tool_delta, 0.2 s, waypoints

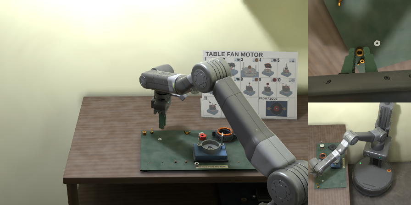R 29 1052 1837, 0 100 0, -26 0 -97, 16. Camera 1965, 0 46 89, 100 0 0

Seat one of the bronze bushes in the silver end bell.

R537518470500500500484
